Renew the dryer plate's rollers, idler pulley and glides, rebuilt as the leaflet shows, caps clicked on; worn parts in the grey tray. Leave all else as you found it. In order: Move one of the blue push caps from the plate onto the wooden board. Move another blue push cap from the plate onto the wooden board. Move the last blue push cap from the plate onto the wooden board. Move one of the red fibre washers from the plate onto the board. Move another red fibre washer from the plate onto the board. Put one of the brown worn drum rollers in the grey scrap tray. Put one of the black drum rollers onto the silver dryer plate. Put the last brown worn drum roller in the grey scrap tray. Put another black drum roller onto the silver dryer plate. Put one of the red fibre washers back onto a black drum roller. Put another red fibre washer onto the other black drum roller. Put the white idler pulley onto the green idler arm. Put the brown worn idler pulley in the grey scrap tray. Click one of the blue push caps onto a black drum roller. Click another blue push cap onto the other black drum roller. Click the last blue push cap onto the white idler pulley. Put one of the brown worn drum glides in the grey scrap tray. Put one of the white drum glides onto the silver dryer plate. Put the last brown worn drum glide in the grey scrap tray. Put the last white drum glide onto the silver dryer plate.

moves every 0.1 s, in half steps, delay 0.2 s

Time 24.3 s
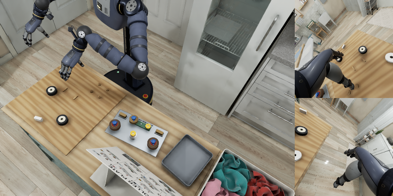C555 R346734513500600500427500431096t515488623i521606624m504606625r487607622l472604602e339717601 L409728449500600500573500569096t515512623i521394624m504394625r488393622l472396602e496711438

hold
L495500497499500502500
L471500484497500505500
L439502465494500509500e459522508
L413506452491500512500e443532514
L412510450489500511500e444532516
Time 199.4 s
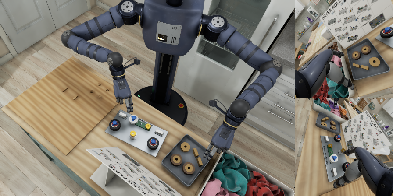C555 R477737411500600500541500409096t515487623i524605625m507607626r490540566l479539560e404698485 L579736349500600500554500584096t515512623i524396625m506393625r490460566l479461560e649691426

R475498516
R493498504500496500500
hold
hold
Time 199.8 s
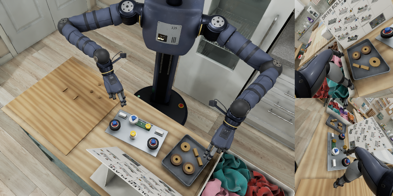C555 R469736416500600500553500415096t515487623i524605625m507607626r490540566l479539560e401694494 L579736349500600500554500584096t515512623i524396625m506393625r490460566l479461560e649691426

L499500502
hold
hold
hold
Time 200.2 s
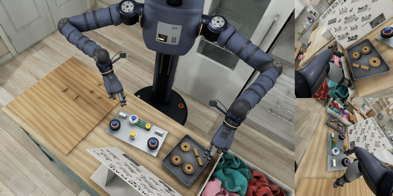C555 R470736416500600500553500415096t515487623i524605625m507607626r490540566l479539560e401694494 L579736349500600500554500584096t515512623i524396625m506393625r490460566l479461560e649691426

hold
R500500500
hold
hold
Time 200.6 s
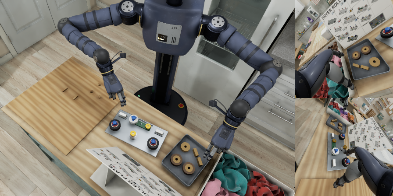C555 R470736415500600500553500415096t515487623i524605625m507607626r490540566l479539560e401694494 L579736349500600500554500584096t515512623i524396625m506393625r490460566l479461560e649691426

hold
hold
R500500500
hold
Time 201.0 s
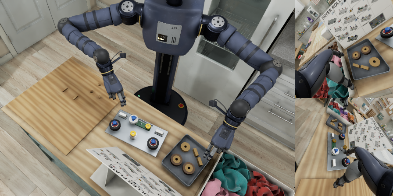C555 R470736415500600500553500415096t515487623i524605625m507607626r490540566l479539560e401694494 L579736349500600500554500584096t515512623i524396625m506393625r490460566l479461560e649691426

hold
hold
hold
hold
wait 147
done
